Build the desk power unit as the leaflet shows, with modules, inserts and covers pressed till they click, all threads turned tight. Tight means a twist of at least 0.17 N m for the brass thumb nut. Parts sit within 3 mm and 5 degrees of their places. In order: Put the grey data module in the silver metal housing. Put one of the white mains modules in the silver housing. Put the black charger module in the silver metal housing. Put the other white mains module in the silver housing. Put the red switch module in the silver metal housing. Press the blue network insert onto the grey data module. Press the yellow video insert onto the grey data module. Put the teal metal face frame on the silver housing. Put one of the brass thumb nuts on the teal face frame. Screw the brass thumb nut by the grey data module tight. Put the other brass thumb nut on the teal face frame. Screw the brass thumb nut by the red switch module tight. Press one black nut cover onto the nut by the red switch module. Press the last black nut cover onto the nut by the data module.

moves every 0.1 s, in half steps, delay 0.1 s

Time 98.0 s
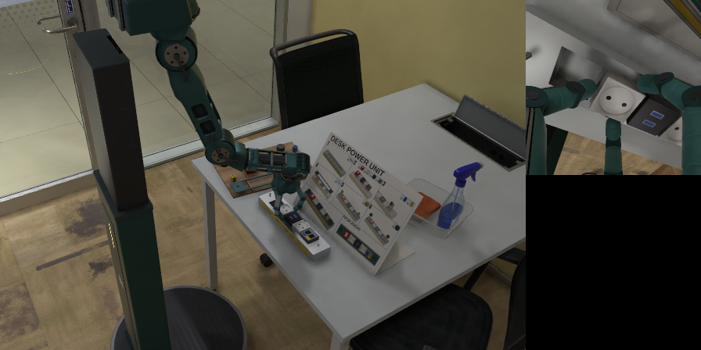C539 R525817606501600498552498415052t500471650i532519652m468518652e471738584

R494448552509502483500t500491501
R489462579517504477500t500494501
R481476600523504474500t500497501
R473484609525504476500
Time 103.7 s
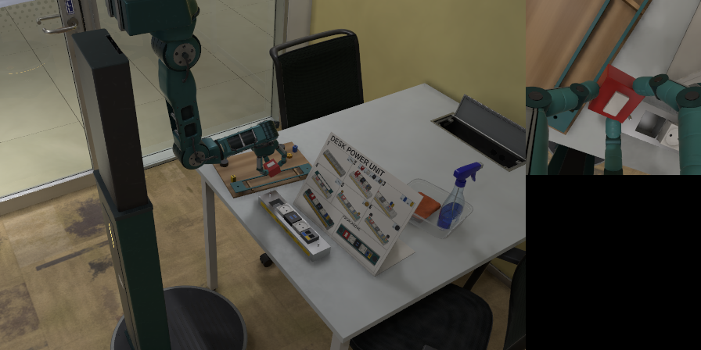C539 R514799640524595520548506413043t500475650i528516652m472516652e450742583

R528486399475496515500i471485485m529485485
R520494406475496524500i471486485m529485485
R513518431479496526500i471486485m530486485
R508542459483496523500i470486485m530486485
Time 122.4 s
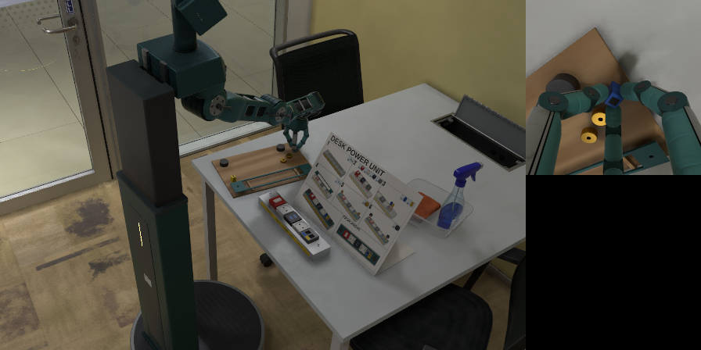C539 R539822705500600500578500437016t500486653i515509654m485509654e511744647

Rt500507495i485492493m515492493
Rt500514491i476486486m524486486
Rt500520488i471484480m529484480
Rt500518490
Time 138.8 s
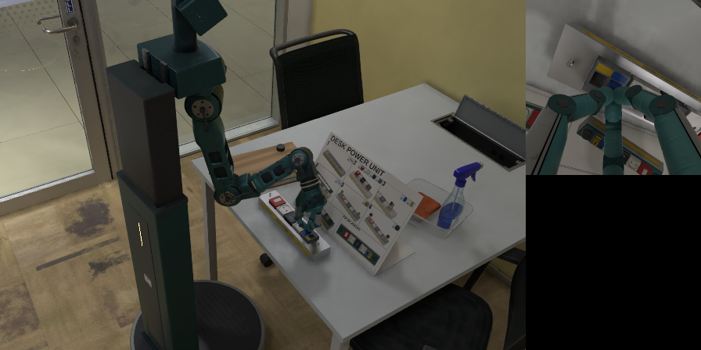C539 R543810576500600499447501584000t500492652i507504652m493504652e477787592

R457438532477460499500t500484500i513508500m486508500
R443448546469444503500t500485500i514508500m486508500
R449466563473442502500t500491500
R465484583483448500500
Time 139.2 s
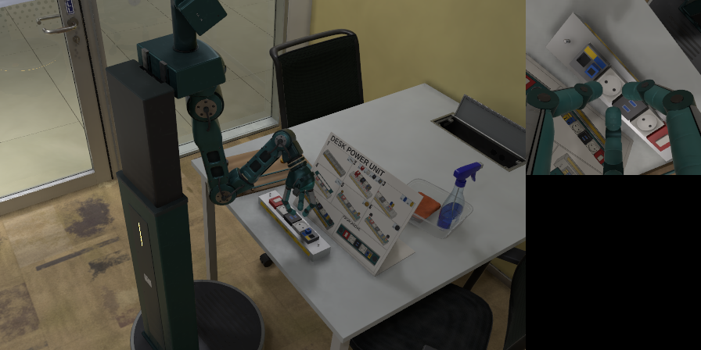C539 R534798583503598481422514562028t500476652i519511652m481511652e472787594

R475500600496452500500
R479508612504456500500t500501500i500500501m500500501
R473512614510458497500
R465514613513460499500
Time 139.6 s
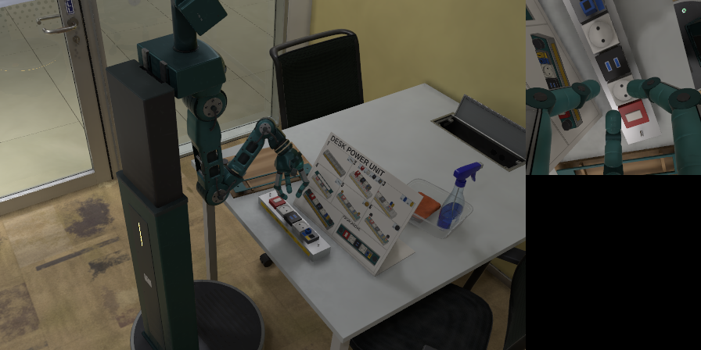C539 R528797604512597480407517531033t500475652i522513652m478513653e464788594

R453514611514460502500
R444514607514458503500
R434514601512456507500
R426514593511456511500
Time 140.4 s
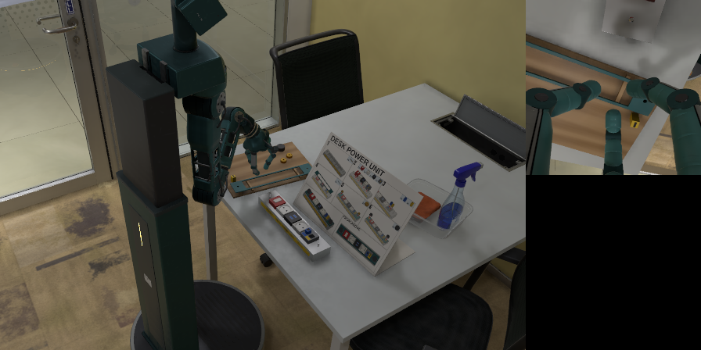C539 R500803644508600499404507472032t500476652i521512653m479512653e461788591

R403522547499462513500
R415530535498466510500
R441536519499478508500
R468538509500488504500
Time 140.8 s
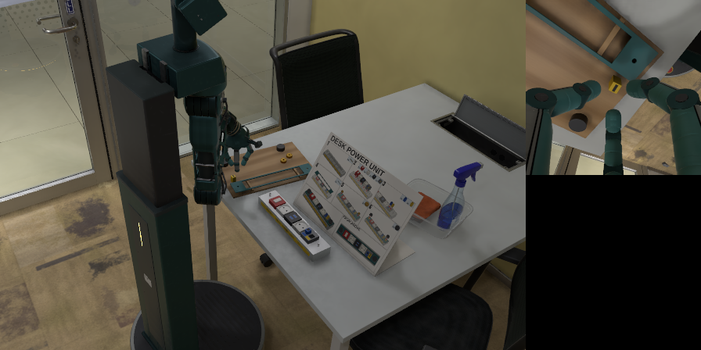C539 R481808653501600498415500448032t500476652i521512653m479512653e461788591

R490526503
R497512501
hold
hold
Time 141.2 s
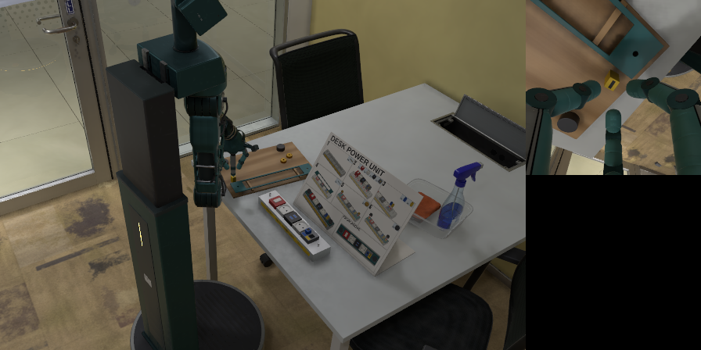C539 R478812654500600499416500446032t500476652i521512653m479512653e461788588

R501510503
R501522503502500501500
R502534501
R502538501502502501500
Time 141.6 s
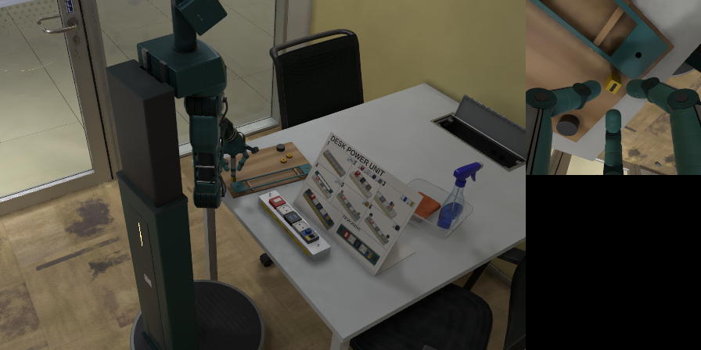C539 R478816654500600499416499446032t500476652i521512653m479512653e461788587

R501532503
R500522500
hold
hold
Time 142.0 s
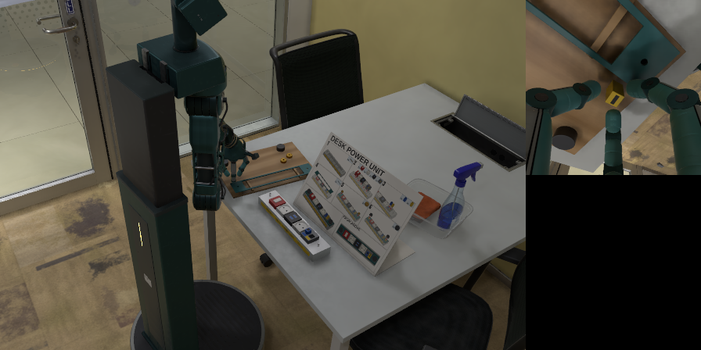C539 R479822654499600500416499446032t500476652i521512653m479512653e460788584

hold
Rt500504500i495497499m505497499
hold
Rt500504500i495497500m505497500
Rt500504500i496498500m504498500
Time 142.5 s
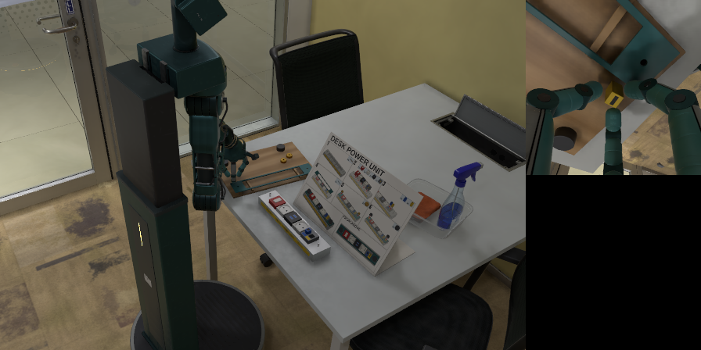C539 R479822654500600500416500446025t500479652i518510652m482510652e460788583

Rt500504500i496498500m504498500
Rt500504500i495497500m505497500
Rt500504500i500500499m500500499
Rt500504500i500500499m500500499
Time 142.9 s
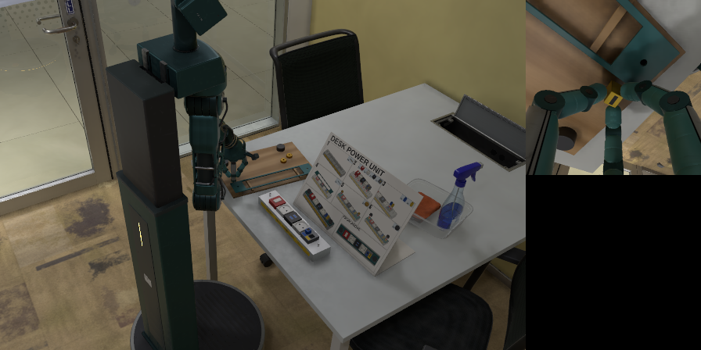C539 R479821654500600500416500446018t500484652i515509653m485509653e460788583

Rt500505500
Rt500503498i492495497m508495497
Rt500510494i481489490m519489490
Rt500516490i473485483m527485483
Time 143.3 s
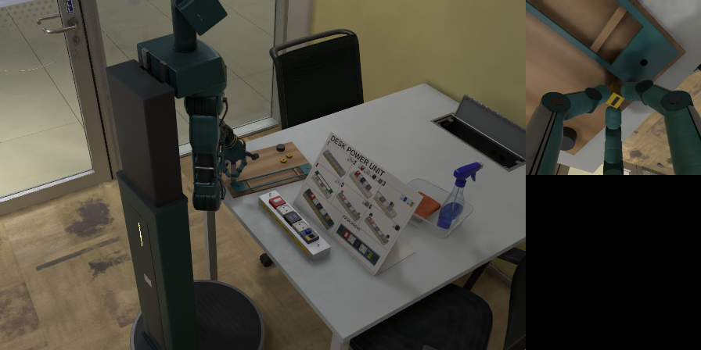C539 R479821654500600500416500446015t500488652i516509652m485509652e460788583

Rt500517489i473485481m528485481
Rt500516490i473485481m527485481
Rt500515491
Rm527485481
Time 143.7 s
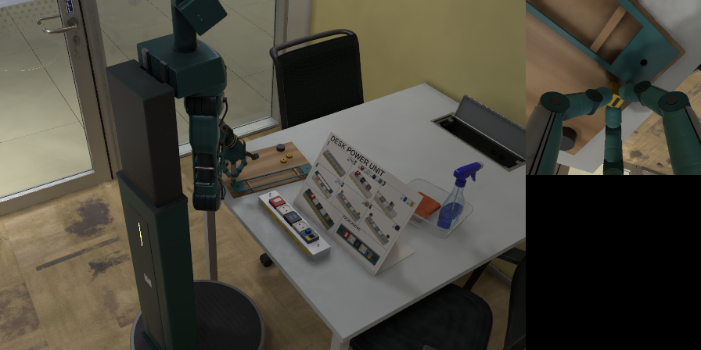C539 R479821654500600500416500446011t500490650i514508652m486508652e460788583

Ri473485481m527485481
hold
Ri472486481m527486481
R500496500i472486481m528486481
R500490500i472486481m528486481
R502474501t500514492i472486481m528486481
R502456501i472486481m528486481
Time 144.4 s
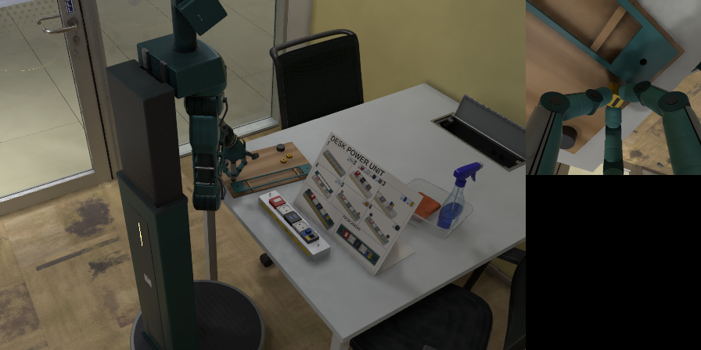C539 R479821654500600500416500446011t500490650i514508652m486508652e460788584

R514442497501504498500i472486481m528486481
R533438487502510494500i472486481m528487481
R559446472502520490500i472487481m528487481
R582458457502528486500i472487481m528487481
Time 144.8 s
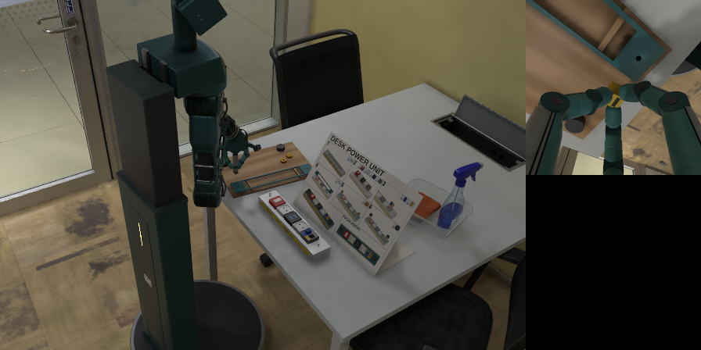C539 R482809653501600501414502449011t500490650i514508652m486508652e461788588

R596468444496534483500i472487481m528487481
R597472431490538481500i472487481m528487481
R591472423484540485500i471487481m529487481
R584472413478538489500i471487481m529487481
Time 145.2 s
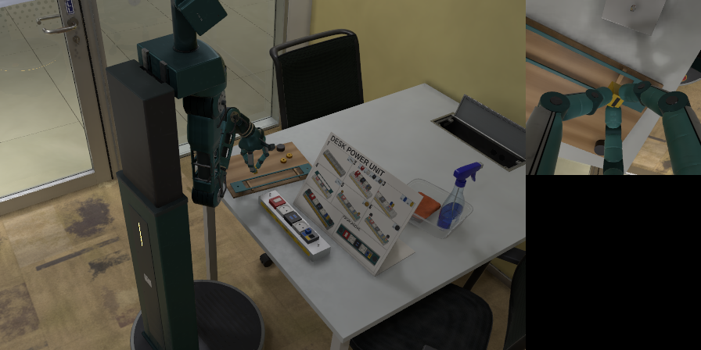C539 R501802642512599498405511470011t500490650i514508652m486508652e460788590

R577472406476540495500i471487481m529487481
R569476403478542496500i471487481m529488481
R571480404490546492500i471488481m529488481
R574488407507552481500i471488481m529488481
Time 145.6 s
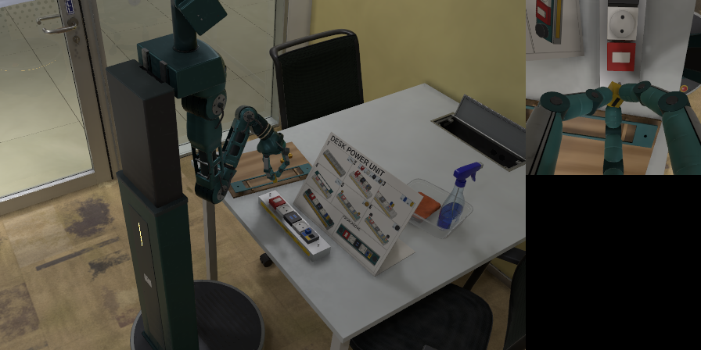C539 R518796622513597480401513497011t500490650i514508652m487508652e464788596

R574494407519558473500i471488481m529488481
R571498404524562473500i471488481m529488481
R567500398525562480500i471488481m529488481
R562500394525560493500i471488480m529488480
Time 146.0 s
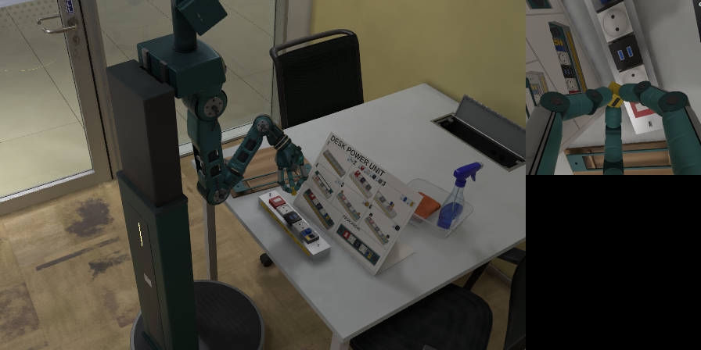C539 R533794602519597485411524539011t500490650i514508652m486508652e465788594

R553504390525558503500i470488480m530488480
R544506391523554512500t500513492i470488480m530488480
R532518405519546516500i470488480m530488480
R519540430513532520500t500513493i471488481m530488480
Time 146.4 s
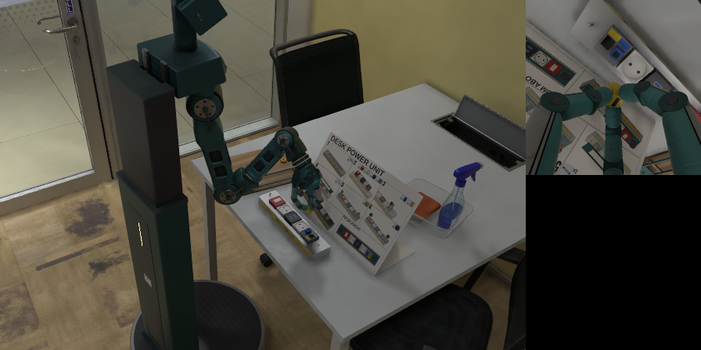C539 R544795580513599496435512575011t500490650i514508652m487508652e478786593

R509554461510518519500i471488481m530488480
R504552484506508513500i470488481m530488480
R501538498501502507500i470488481m530488480
Ri470489481m530488480
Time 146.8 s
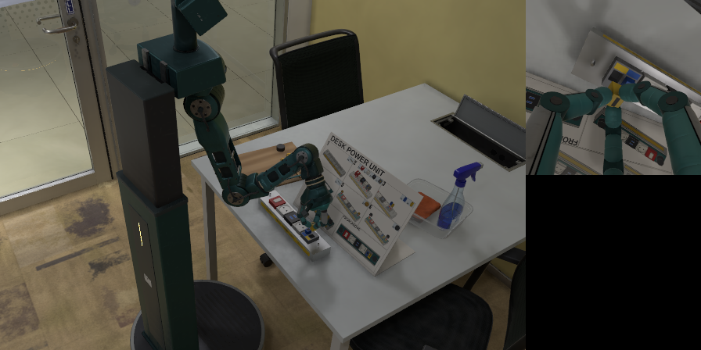C539 R547804570500600503448497585011t500489650i514508652m487508652e484785589

R500504500i470489481m530488480
Rt500513493i470489480m530489480
Ri470489480m530489480
R500502500499500502500i470489480m530489480
R499506502i470489480m530489480
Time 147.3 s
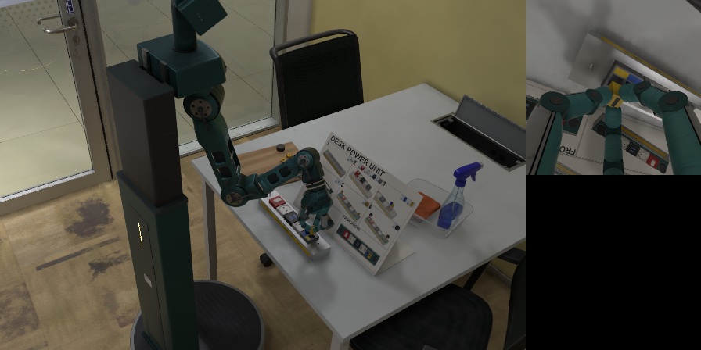C539 R547807570499600503448497585011t500489650i514508652m487508652e483785589

R499510502501498503500t500512493i470489480m530489479
R498514499503498503500i470489480m530489479
R498514499i470489480m530489480
R500512500i470489481m529490481
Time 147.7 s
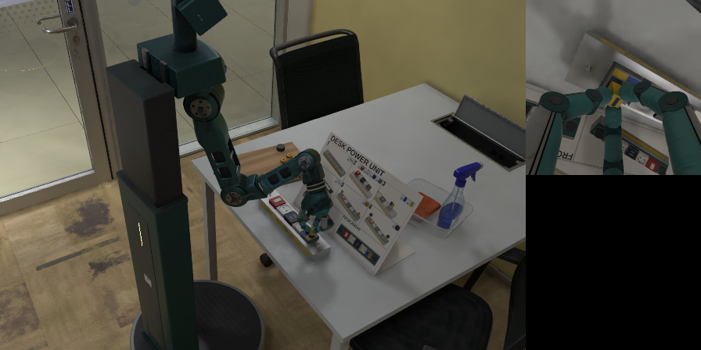C539 R546809570497600504447495585011t500489650i514508652m487508652e483785589

Ri470489481m529490481
Rt500512494i470489481m530490481
R500500500i470489481m530490481
Ri470489481m530490481
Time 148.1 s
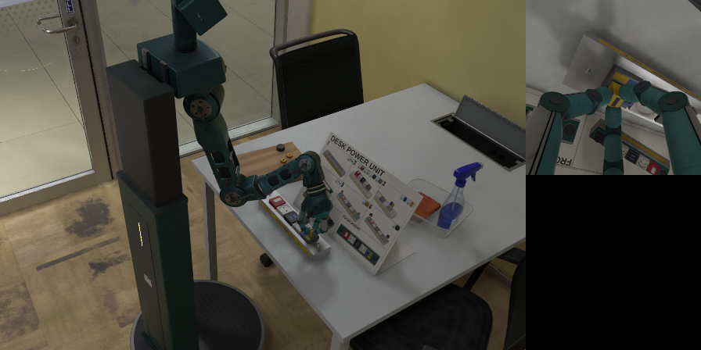C539 R546810570497600504447495585011t500489650i514508652m487508652e483785589

Ri470489481m530490481
R499502502500498500500i470489481m530490481
Ri470490481m530490481
R499504502i470490481m530490481
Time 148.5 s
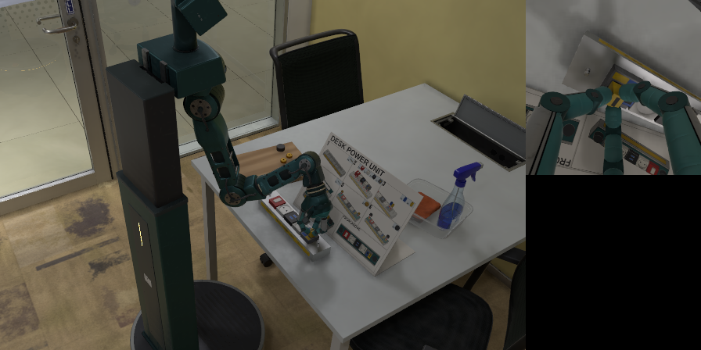C539 R546811570497600504447495584011t500489651i514508652m487508652e482785589

R500506500t500511494i470490481m530490481
R500508500i470490481m530490481
R500508500i470490481m530490481
R500508500i470490481m530490481
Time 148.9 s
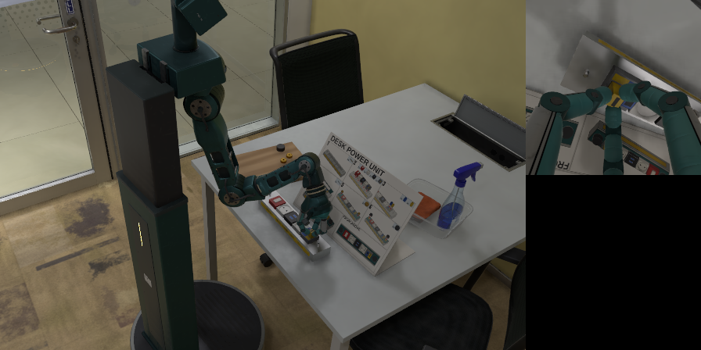C539 R546812571497600504446495584011t500489651i514508652m487508652e482785590

R500506500i470490480m530490481
R500504500i470490480m530490481
Ri470490480m530490481
R500502500i470490481m530490481
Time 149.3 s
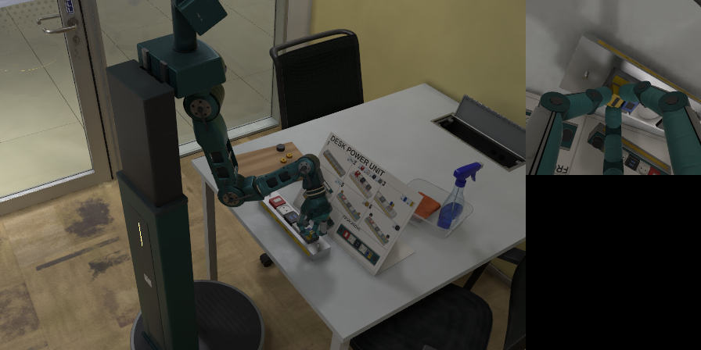C539 R546813571497600504446495584011t500489651i514508652m487508652e481786590

Ri470490480m530490481
Ri470490480m530491481
R500502500t500517490i462485470m538485471
R500506500t500518489i461484468m539484469
R500510500i461484467m539484468
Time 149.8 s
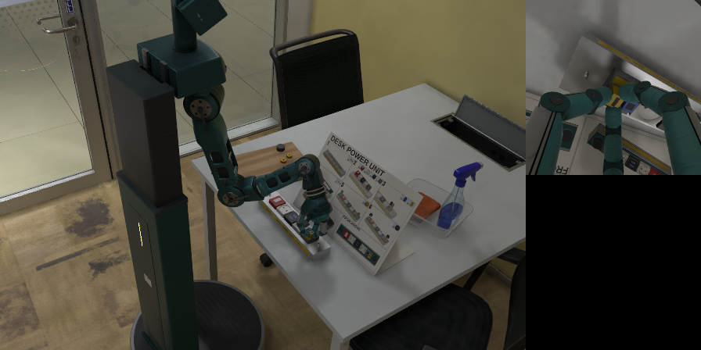C539 R546813571497600504446495584011t500489651i514508652m487508652e481786590

R500512500i461484468m539484468
R500512500i462485471m538485470
R498516499i463485471m538486471
R500520500i462485471m538486471
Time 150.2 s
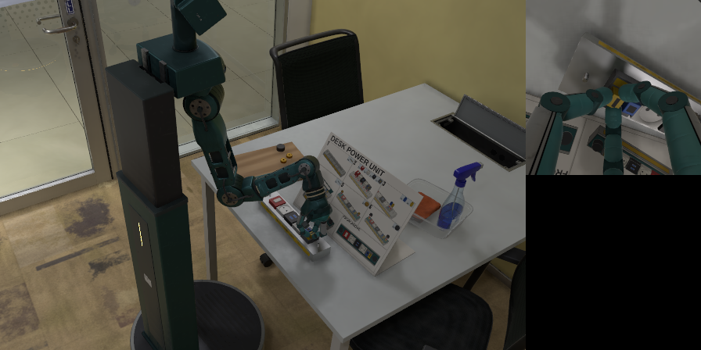C539 R546815570497600504446495584010t500490650i513508651m487508651e480786590

R500524500i462485471m538486471
R497524501t500522485i466481473m534481473
hold
hold
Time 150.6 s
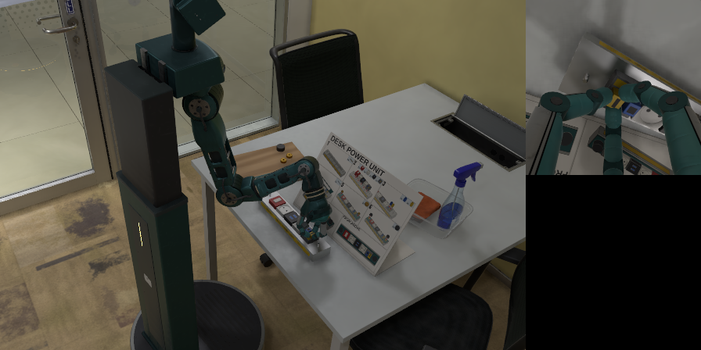C539 R547815570498600504446496584010t500490650i513508651m487508651e480786590

R504502500500500500500
hold
hold
hold
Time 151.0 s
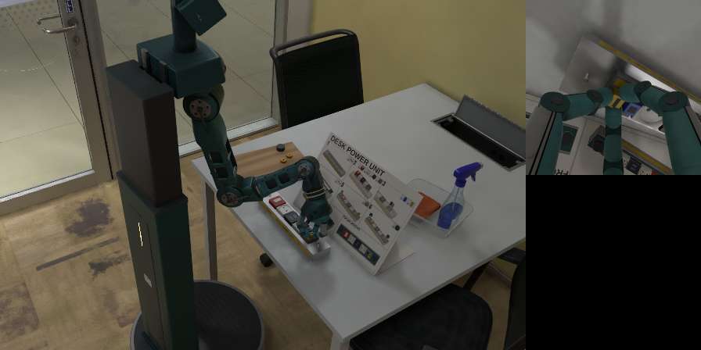C539 R547815570497600504446495584010t500491650i514508651m487508651e480786590

R500500500500500500500
hold
hold
hold
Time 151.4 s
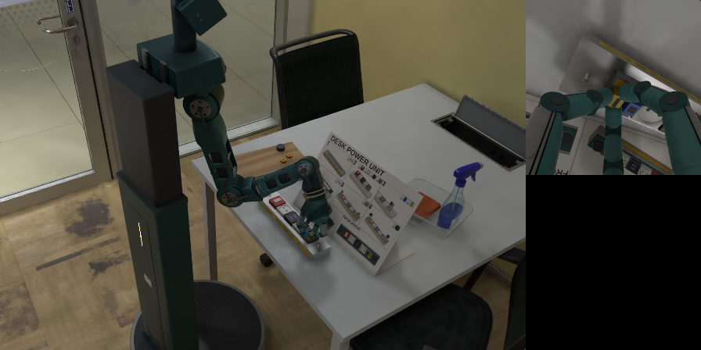C539 R547815570497600504446495584010t500491650i513508651m487508652e480786590

hold
Rt500512494i481489489m519489489
Rt500501500i499500500m501500500
Rt500499500i501500500m499500500
Rt500499499
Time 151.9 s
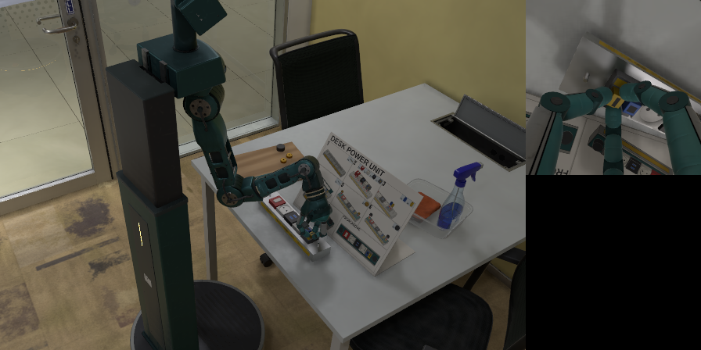C539 R547814570498600504446495584013t500489651i515509652m485508652e480786590

Rt500498499i501500499m499500499
Rt500498499i501501499m498501499
Rt500498500
Ri501501500
hold
R499502502499500502500
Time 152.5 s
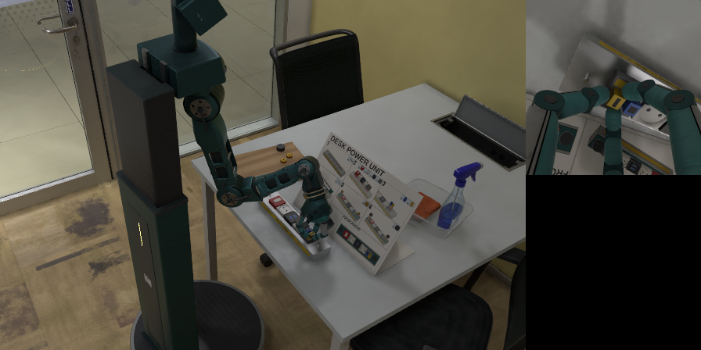C539 R547815570497600504446495584019t500486650i517510651m483510651e480786590

R499488504499498502500
R497460507498496499500
R494446526496488490500t500491501i505503501m495503501
R488456556491472479500t500484502i511506501m490506501
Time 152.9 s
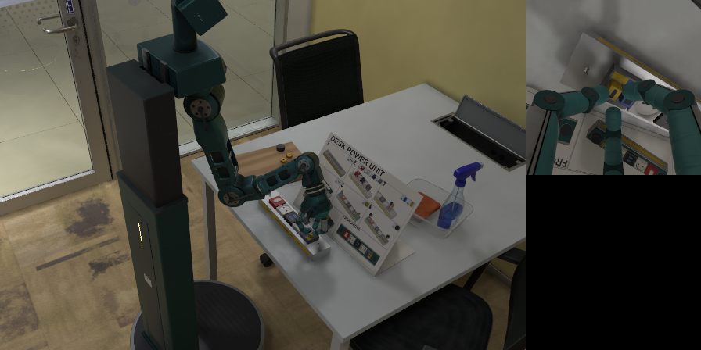C539 R546810572498600503444497583019t500486650i517510652m483510651e481786590

R475474585486458471500t500479502i515509501m486508501
R461488603482448465500t500480501i517510500m484509500
R452496610481440467500t500482501i515509500m484509500
R446500608483438478500
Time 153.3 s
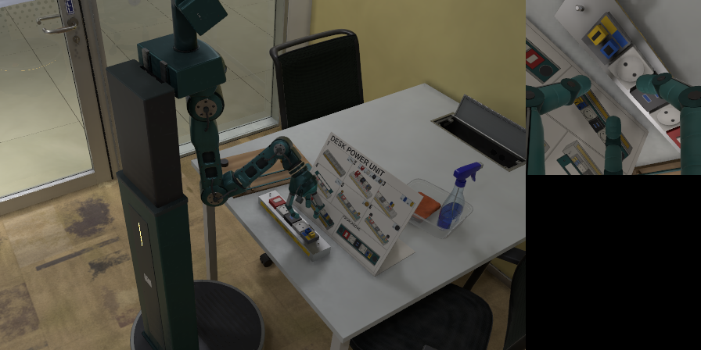C539 R541804590521598494423520560060t500462652i534519653m468519652e465788592

R442500602482436497500t500494500
R436502595477436514500
R435502588474438526500
R437502582476442533500
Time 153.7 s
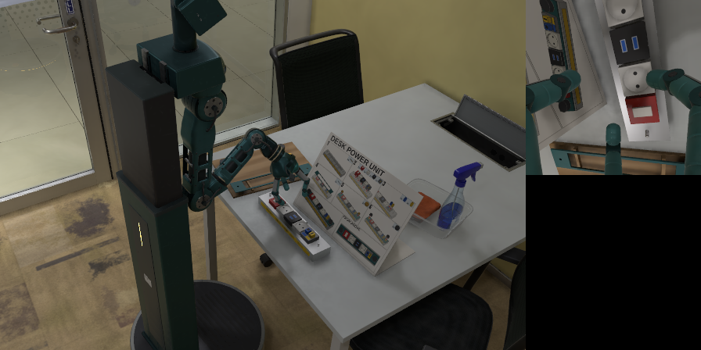C539 R528804610524597489405525516077t500453652i541524653m459524652e452787586

R448500582485448522500
R467500588503456499500
R485500597521464480500
R496498606532470474500
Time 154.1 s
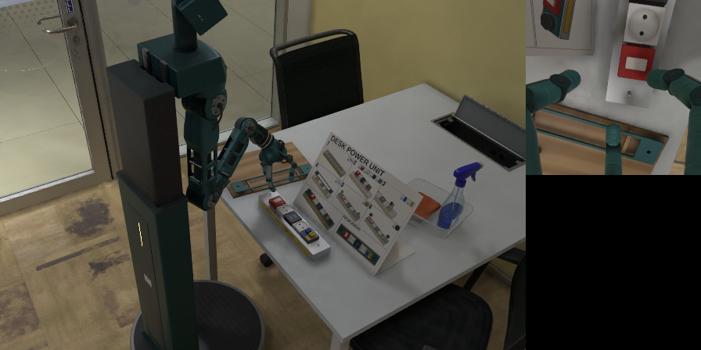C539 R519804628521597490404519480078t500453652i541524653m459524652e457788587

R503500611531474476500
R507504611525476480500
R507516595515478489500
R504536571505484498500
